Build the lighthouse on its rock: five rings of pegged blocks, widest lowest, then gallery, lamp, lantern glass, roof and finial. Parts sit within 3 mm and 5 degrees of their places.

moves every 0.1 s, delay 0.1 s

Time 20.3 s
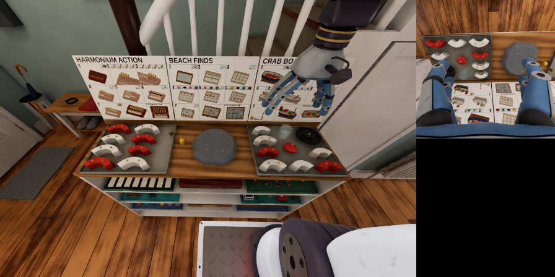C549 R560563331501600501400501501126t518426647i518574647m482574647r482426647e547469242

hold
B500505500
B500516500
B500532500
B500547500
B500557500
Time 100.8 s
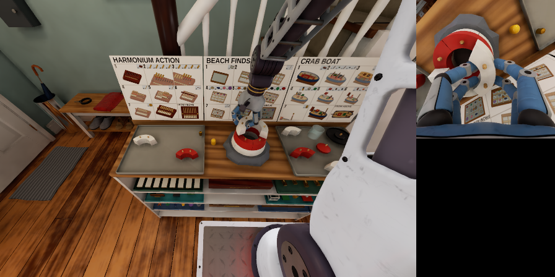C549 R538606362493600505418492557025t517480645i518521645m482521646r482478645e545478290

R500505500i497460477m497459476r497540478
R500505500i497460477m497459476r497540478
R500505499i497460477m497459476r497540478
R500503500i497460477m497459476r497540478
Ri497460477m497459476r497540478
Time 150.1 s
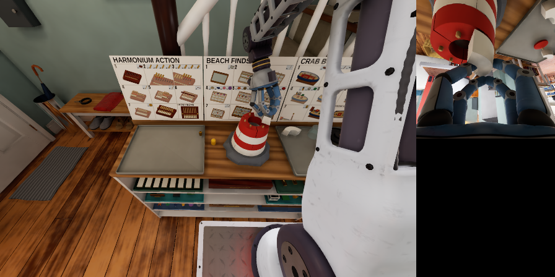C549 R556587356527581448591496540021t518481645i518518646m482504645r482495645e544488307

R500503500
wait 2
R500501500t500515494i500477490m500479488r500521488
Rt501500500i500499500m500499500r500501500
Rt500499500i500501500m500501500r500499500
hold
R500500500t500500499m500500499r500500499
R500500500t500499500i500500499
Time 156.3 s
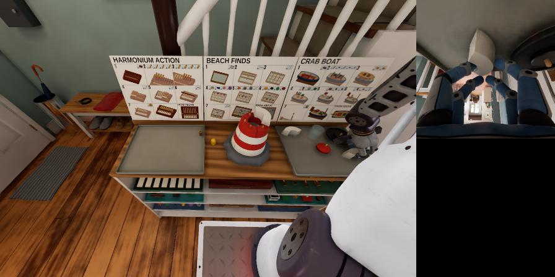C549 R670630343559581498502500600028t518479647i518523646m482506647r482489646e597501304

Rr500505500
Rr500505500
Rt500512496i500484495m500483491r500515492
Rt500502500i500499500m500498499r500502499
Rt500503499i500496499m500493497r500506497
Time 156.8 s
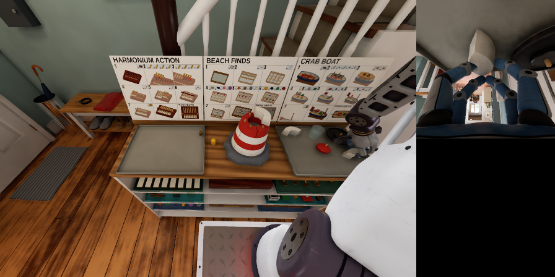C549 R670630343559581498502500600025t518480646i518522646m482505647r482493647e597501304

R500499500t500514494i500480492m500477487r500523488
R500493500t500526487i500464481m500464474r500537475
R498484500500501500500t500530484i500459476m500459467r500541468
R490469501500507499500i500460477r500540469
R479457502500516499500t500528485
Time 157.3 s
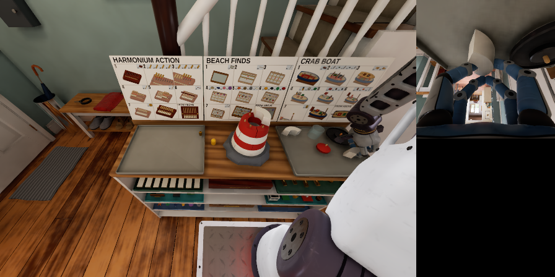C549 R670627343559581498503500600021t518482645i518520645m482504646r482495646e596500303

R462449503500528500500m500460468
R448447503500538500500
R437446504500545500500
R433446503499549501500
R432446503499551501500
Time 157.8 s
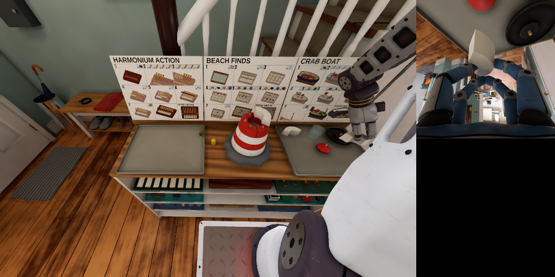C549 R646599344549580466558499581021t518483645i518520645m482504646r482495646e577489301

R433447503499551501500
R433453503499551500500
R434462502499551500500
R434476502499551500500
R434488501499551501500
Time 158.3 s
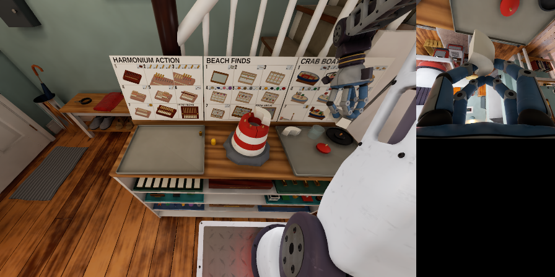C549 R614578344510581442599499516021t518483645i518520645m482504646r482495646e572488302

R434496500499551501500
R434498499499551501500
R434499499499551501500
R434500498499552501500
R434500498499552500500
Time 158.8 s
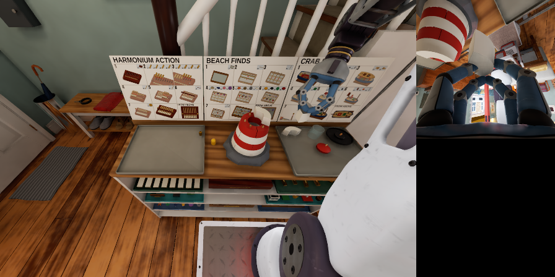C549 R579575344462581455576500435021t518483645i518520645m482504646r482495646e568483295

R434500498500550500500
R440502498500545500500
R450505497500538500500
R467513498500527500500
R481519498500516500500
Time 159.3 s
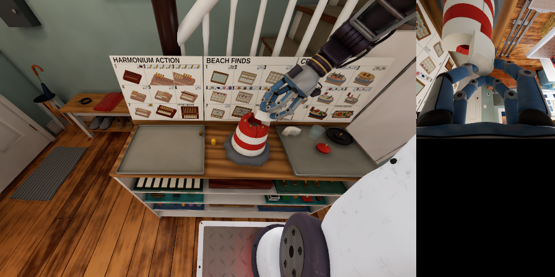C549 R548576345441581496507499400021t518483645i518520645m482504646r482495646e557473273

R493520500
R497514500
R500508500500501500500
hold
hold
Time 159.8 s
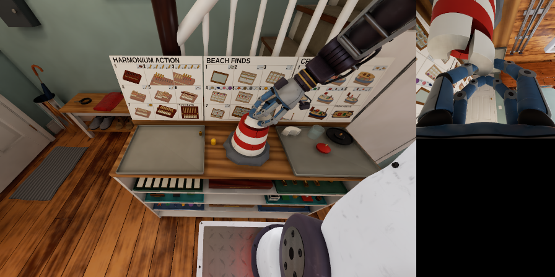C549 R542583345441581504492499400021t518483645i518520645m482504646r482495646e556473273

hold
hold
R501502502499501500500
R501503504499503500500
R501505505498504499500
R501504503499504499500
